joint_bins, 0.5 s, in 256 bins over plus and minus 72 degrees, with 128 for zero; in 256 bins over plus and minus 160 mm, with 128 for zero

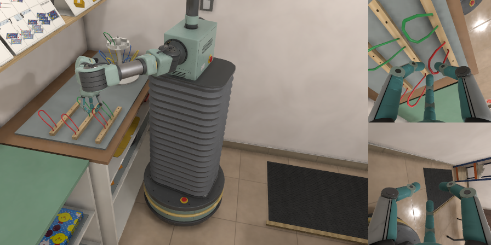R joints 19 26 -131 63 -134 72 72, -90 -394 469, -63 -53 -57, -78 42 47, 45, tips 0 -31 147, 27 15 146, -27 16 147. L joints 104 70 -118 122 -120 89 -143, 381 363 891, 0 0 -100, -98 -21 0, 24, tips 0 20 147, 17 -10 146, -17 -10 146. Torso joints 357. Base. Camera -494 1366 1781, 29 -75 -60, -92 -39 5

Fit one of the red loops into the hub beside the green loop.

128 128 128 128 128 128 128 81 128 128 128 128 128 128 128 128 128 127 128 128 128 128 127 128 15 128 121 128 122 132 128 134 130 128 128 128 128 128
